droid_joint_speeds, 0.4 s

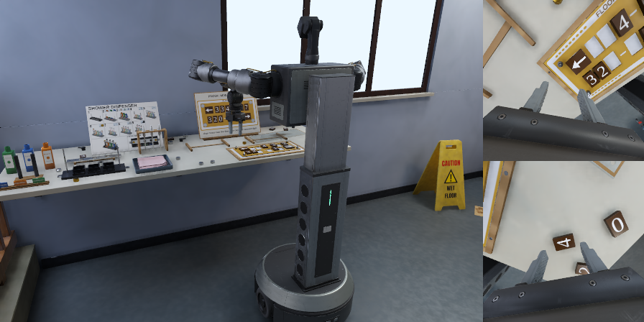R joints 96 47 -124 124 -63 -12 -59, 401 -317 61, 0 0 -100, 67 -75 0, 63. L joints 100 35 -114 121 -71 -2 117, 441 240 122, 0 0 -100, -84 -54 0, 57. Torso joints 795. Base. Camera -1374 946 646, 87 -36 -34, -38 -92 -1

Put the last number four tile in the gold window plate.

[-0.03, 0.00, 0.00, -0.02, 0.02, -0.02, -0.03, 0.43, 0.00, 0.00, 0.00, 0.00, 0.00, 0.00, 0.00, 0.48, 0.000, 0.000, 0.000, 0.000]
